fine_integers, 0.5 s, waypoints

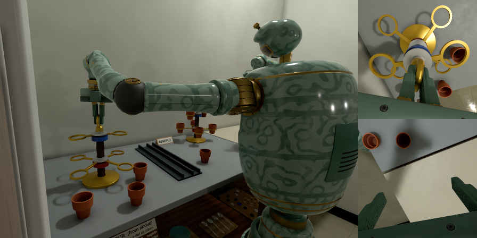R 453 -298 317, 1 0 -100, 100 0 1, 110. L 416 598 243, 1 1 -100, -39 -92 -1, 9. Base. Camera -361 701 408, 85 -49 -20, -49 -87 4
45280,-29795,31713,22142,22182,91,11000,41623,59784,24326,-30699,6295,-80,860,0,0,0

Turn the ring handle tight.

45338,-29804,31687,22145,22185,89,11000,41684,59711,24294,-30033,-9140,-129,6653,8,-9,-4
